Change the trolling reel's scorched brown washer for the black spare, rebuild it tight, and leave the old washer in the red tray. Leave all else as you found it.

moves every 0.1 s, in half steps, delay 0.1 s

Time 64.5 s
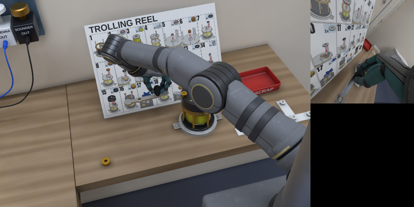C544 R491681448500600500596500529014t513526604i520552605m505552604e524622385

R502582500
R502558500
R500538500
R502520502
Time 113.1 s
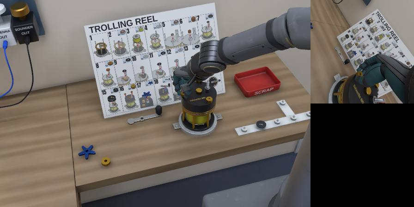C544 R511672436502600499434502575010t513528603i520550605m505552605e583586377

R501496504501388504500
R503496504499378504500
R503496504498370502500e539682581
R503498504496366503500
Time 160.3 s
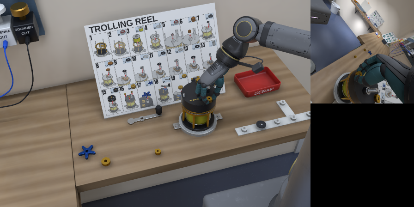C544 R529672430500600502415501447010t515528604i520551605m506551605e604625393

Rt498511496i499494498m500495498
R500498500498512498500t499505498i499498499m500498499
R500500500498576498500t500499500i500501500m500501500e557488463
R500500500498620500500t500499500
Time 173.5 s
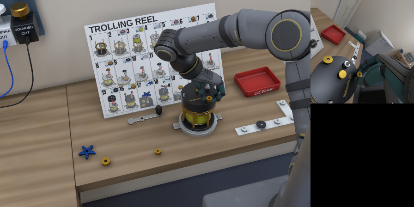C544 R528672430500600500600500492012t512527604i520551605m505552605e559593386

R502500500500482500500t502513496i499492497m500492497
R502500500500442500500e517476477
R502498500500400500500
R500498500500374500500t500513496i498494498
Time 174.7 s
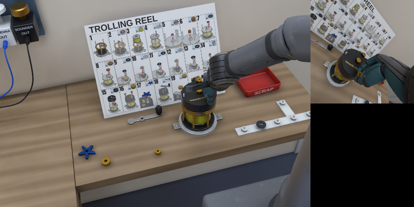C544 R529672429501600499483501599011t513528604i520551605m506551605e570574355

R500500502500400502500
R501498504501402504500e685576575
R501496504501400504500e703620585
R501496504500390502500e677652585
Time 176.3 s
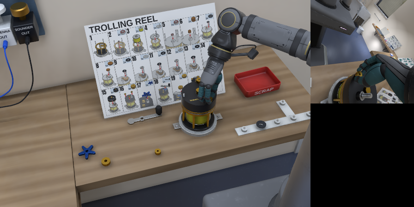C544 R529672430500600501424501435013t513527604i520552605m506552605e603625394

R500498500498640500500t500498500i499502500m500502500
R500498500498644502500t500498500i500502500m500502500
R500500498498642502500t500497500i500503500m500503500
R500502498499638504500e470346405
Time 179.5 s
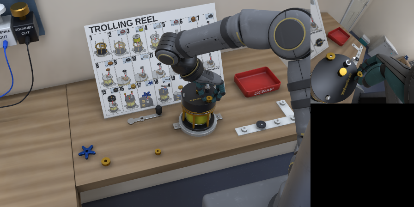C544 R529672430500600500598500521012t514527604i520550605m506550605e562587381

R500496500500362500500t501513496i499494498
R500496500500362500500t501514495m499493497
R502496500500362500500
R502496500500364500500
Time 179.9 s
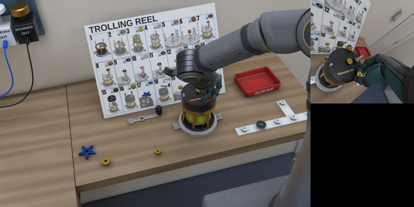C544 R528672430500600500561500580011t514527604i520550605m505550605e567580369

R502496500500372500500t499513496
R502498498500382500500e517486451
R500500500500394500500
R500500500500400502500i499492497
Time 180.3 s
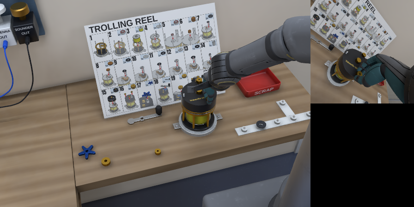C544 R529672429501600499489501599010t515529604i520552605m505551606e569574355

R500496502501402504500e673560571
R501492504501398504500e707604584
R503492504501388504500e698644590
R501494504498376502500t499509497i498494498e660674593
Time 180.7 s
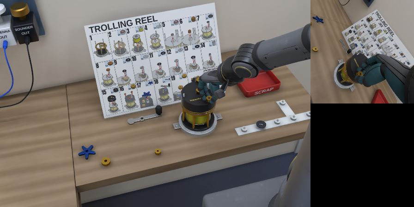C544 R529672429502600500430501571010t513528604i521550605m505551606e600587367

R500498502498368502500t499508498i498495499m500493498
R498500502498362502500t500510496m500493497
R500502500498360502500t500512496i499494498m500493497
R500500500498360500500t501513496
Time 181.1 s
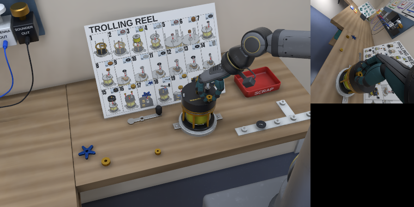C544 R529671430501600501400500503011t513527604i520550605m505551606e613615383

R500502500498360500500
R500500500500366500500t501513496
R498498500500402500500
R500496500500448498500
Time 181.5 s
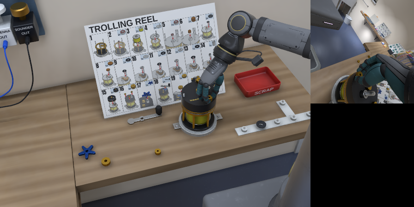C544 R529672430499600500428499431010t513527604i520550605m505551606e600625396

hold
Rt500511496i499496498
R500498500t500509497i499497499m500495498
hold
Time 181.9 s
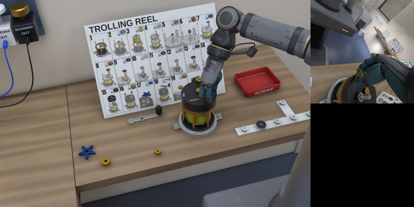C544 R529671429500600500438500421010t513527604i520550605m505551606e598625397

hold
R500484500e500502500
R500470500
R500456500
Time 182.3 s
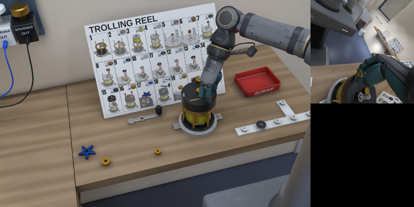C544 R529670429500600500438500421011t513527604i520550605m505551606e598624397

R498450500500502500500
R487450496500508500500
R470458488500516500500
R440474475500534500500
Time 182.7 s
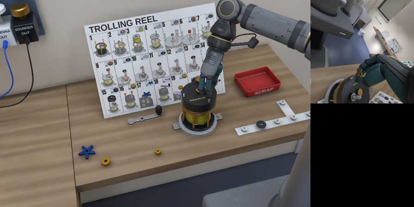C544 R528662429500600500436500423011t513527604i520550605m505551606e597621396

R409488461500550500500
R390498452500562500500e497472492
R381506449500568502500t500511496i499495498m500493497
R385524451500570502500t501513496i499494498
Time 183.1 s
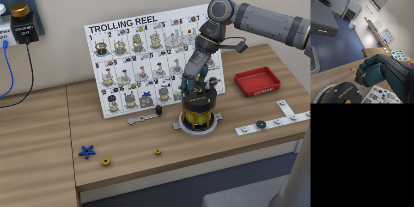C544 R515660424501600500420501440011t513527604i520550605m505551606e596617395

R392544454500570502500m500492497
R401566458500570502500
R405580460500570502500
R409590461500570502500
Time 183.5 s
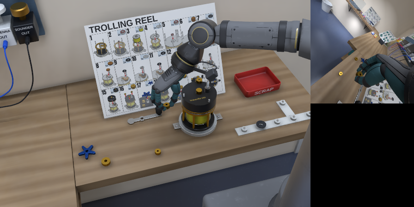C544 R494668416502600500402502481011t513528604i520550605m505551606e589607394

R413592460500568502500
R424580467501560504500
R437564473503550504500e362430442
R448554477503542504500
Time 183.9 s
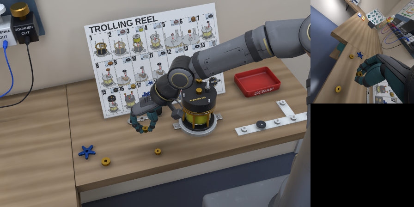C544 R480683409502600499402502519011t513528604i520550605m505551606e567593388

R452548479502538502500
R457544482500536502500
R457538486502534502500
R460534488502534502500
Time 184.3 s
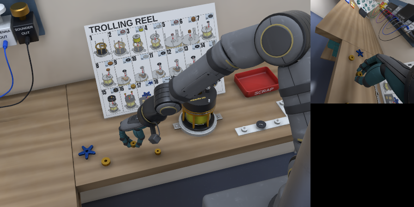C544 R472692405501600498408502540011t513528604i520550605m505551606e544588374

R466540491504526501500
R477550497
R490552501
R498544502502502500500e462528488
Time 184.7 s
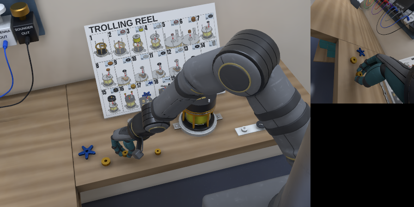C544 R467700404500600499415501552011t513528604i520550605m505551606e528592363

R502526502t500508497i499496499m500494497e479518495
R502512502e490508500
Re496502499
hold
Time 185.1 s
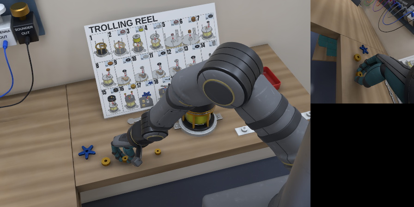C544 R467704404500600500415500552011t513527604i520550605m505551606e525594363

hold
Rt501509498i499497499m500495498
Rt500504499i500499499m500498499
Rt500499500i500501500m500501500
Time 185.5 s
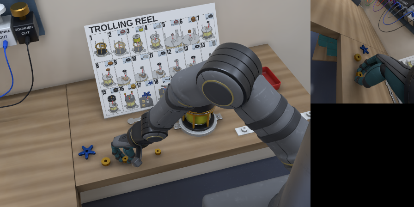C544 R466705404500600500415500552012t513526604i520550605m506551605e525594363

hold
Rt500498500i500502500m500501500
Rt500498500i500502500m500502500
Rt500497500i500504500m500504500
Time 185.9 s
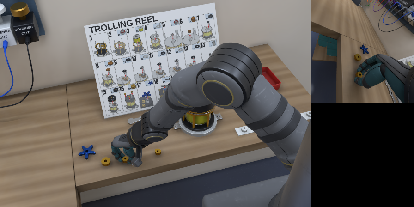C544 R467705404500600500415500552016t513524604i520552605m505553606e525594363

Rt500497500
Rt500498500i500504500m500504499
hold
Rm500502500
R502490502
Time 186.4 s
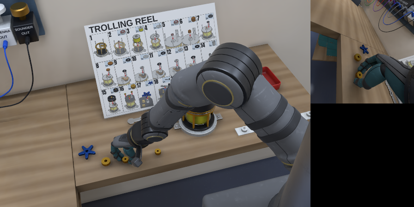C544 R467705404500600500415500552023t512522604i520557605m506557605e525594363

R502476502i500501500
R509454507t501502500i499500500m500499499
R520432513t501507499i499497500m500496499
R534414521t500501500i500500501m500498499
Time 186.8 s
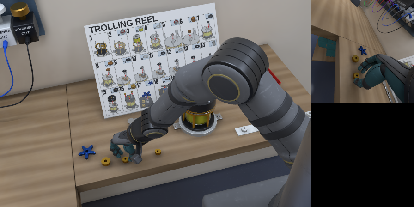C544 R467700404500600500415500552023t513522604i520557605m505557605e528592363

R545404528t500506499i500497500m500496500
R549396533t500497501i501501500m500501501
R554392536t500497501
R554390536
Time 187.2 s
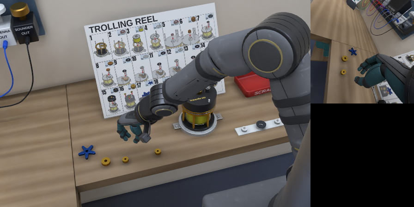C544 R475682409500600500415500553019t513524604i520556605m506556605e550583369

R554392534
R551394533
R551396533
R545410528
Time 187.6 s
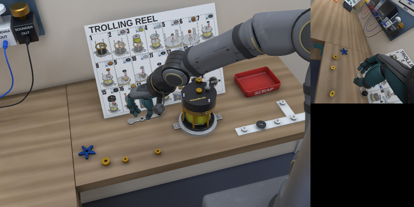C544 R484664415500600500415500553022t513523605i520557605m506556605e567579368

R534430523
R520456515
R511478508
hold
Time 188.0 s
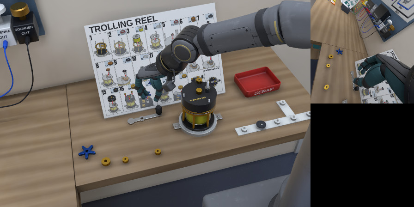C544 R488655418500600500415500552022t513523605i520557605m506556605e572578366

hold
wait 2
R500498502498504500500
R501496506492510501500
R501492510486520500500e500506514
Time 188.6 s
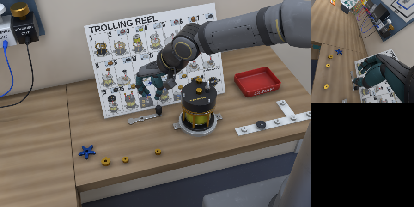C544 R489655418500600499416501554022t513523605i520557605m506556605e572578366

R504490516476530500500e502512524
R508490525469544499500e501516532
R513490532461556496500e497520537
R518492542458570492500e492524544
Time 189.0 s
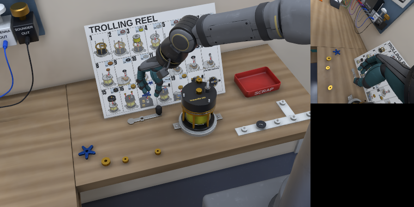C544 R489653421499598482430512570022t513523605i520557605m506556605e573580371

R524494549456584490500e489528548
R531500558457598486500e483534551
R540506565461610480500e478538554
R549512569466620475500e472544553
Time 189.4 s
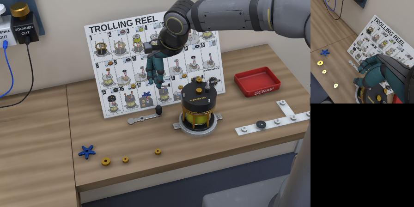C544 R494652429490591460476536590022t513523605i520557605m506556605e570586379

R557518570473626470500e465546552
R565524569480632465500e461548548
R571524566490632459500e456550545
R573524558501630455500e454550541
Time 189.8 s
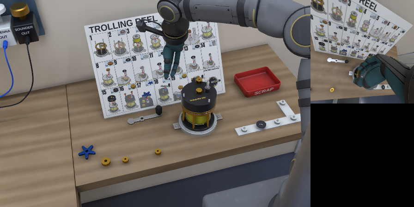C544 R504656441476589461549546574022t513523605i520557605m506556605e564594388

R574520550511622452500e454550533
R572514538517614451500e456548527
R565508529521602452500e457546521
R557502518524586456500e462538516
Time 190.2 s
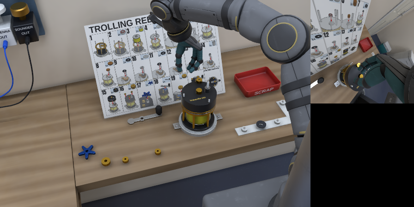C544 R516659449482597483594522525022t513522605i520557605m506556605e557602393

R546498511523570462500e467532511
R535496507520552469500e475526508
R525496504515536478500
hold
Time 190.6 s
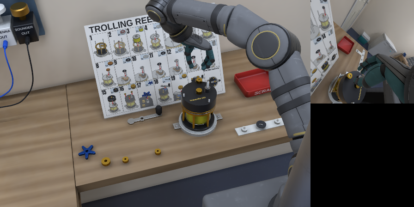C544 R523659451498600498600502492022t513522605i520557605m506556605e552607395

R506498501503508495500
hold
hold
R502502500
R502518500
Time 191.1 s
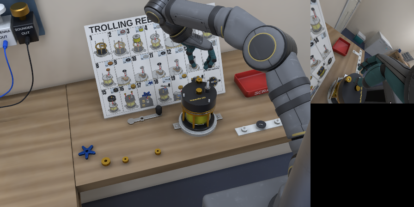C544 R524658451500600500599500488022t513523605i520557605m506556605e552607395

R502536500e496500499
R502556500e490502498
R500566500e488506500
R500560500
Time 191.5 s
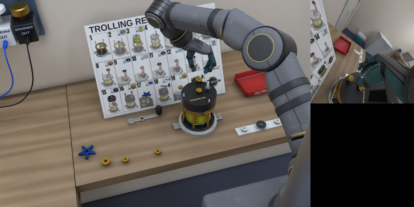C544 R524665451500600500599500488022t513522605i520557605m506556605e551608395

R502546500
R502526500
R502510500
hold
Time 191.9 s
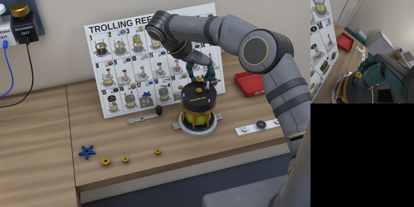C544 R524672451500600500599500488022t513522605i520557605m506556605e550609396

hold
Rt500503500i500498500m500497500
Rt500505500i500496500m500495500
Rt500505500i500496500m500495500
Rt500505500i500495500m500494500
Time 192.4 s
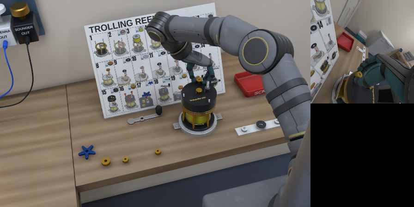C544 R524673451500600500599500488015t513525605i520554605m506552606e550609396

Rt500499500i500495500
Rt500502499i499500500m500499499
Rt500508497i499499499m500497498
Rt501515495i499497498m499495497
R502500500500492500500t501517495i499494498m499493497
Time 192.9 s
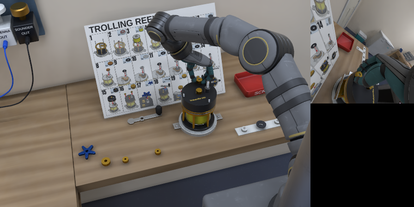C544 R523673451500600500599500488012t513527604i520551605m506551605e550609396

R502498500500454500500t502515495
R504498501500410500500
R504498501500376500500t501512497i499495499m500494498e562414458
R504498501500362500500t500510497i499496499m500495498
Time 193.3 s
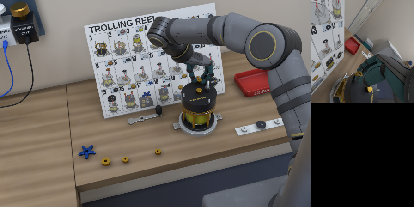C544 R523673451500600500596500528011t513527604i520551605m505550605e555600392

R502498502500356500500t500512497
R502498500500356500500t501515495i500495498m500495497e580430439
R502498500500356500500
R502498500500356500500
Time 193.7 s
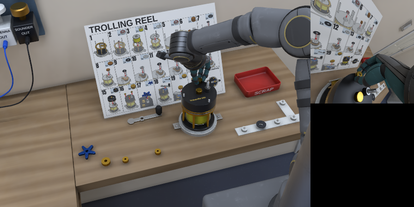C544 R524673451500600500544500590011t513527604i520551605m505550605e568588383

R502498500500356502500t500515495e583478461
R502500500500358502500
R500500500500364502500e633556522
R500498502500370502500
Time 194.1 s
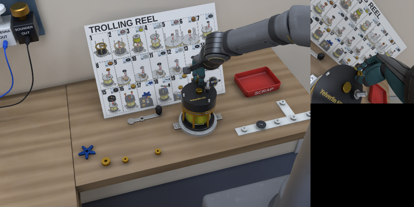C544 R524673450501600499464502593010t513529604i521552605m505551605e584587379

R501496504501374504500t499512496i498493498m500492497
R501496504501372504500
R501496504501368504500
R501496504499362504500e506658566
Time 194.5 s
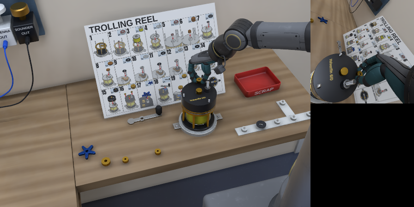C544 R524673450502600500410502544010t513528604i520551605m505551605e604613389

R500498502498358502500
R500498502498356502500
R500498500498356502500
R500498500496356503500
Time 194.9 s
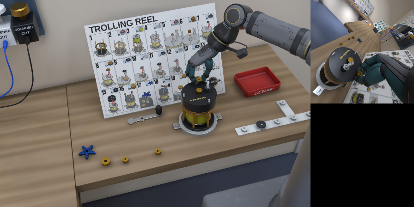C544 R524673451501600501407501464010t513528604i520552605m505551605e593629400

R500498498496384501500
R500498498498430500500t499512496
R500498498500498500500t500506498i499497499m500497499e496506503
R500498500500564500500t500501500i500501500m500501500e577504486
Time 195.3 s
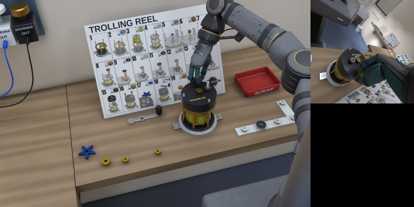C544 R524673451500600500434500425011t513528604i520552605m505550605e577631404

R502498500500612500500t500499500
R502498500498634500500t500499500i500502500m500502500
R502498498498642502500t500498500i500502500m500502500e628456436
R500498498498644502500t500497500i500503500m500504500
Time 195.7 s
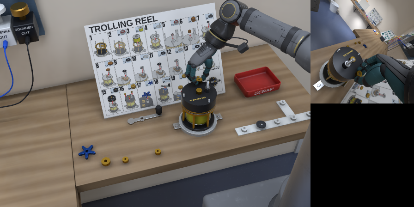C544 R524673451502600500401502484015t513526605i520554605m505553605e598627397

R500498498501642504500t501497500i500503500
R500498498501640504500i500501500e506356432
R500502498500634502500t500498500
R500502498500630502500m501501500
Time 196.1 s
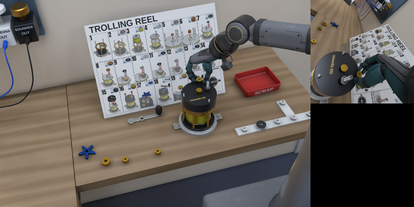C544 R524672451501600500415501553021t513523605i520556605m505556605e604613389

R500502498500628502500
R502498500502632502500i500501500e337388442
R505496503502638502500
R501494506504642501500
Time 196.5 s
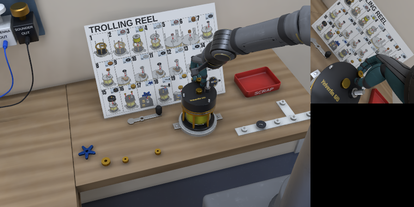C544 R524673450500600498484502599021t511523604i520556605m506557605e577585377

R499494506504644499500t502498500
R501494504504644497500t501499500e423542552
R500498500502644498500
R500500498499644496500
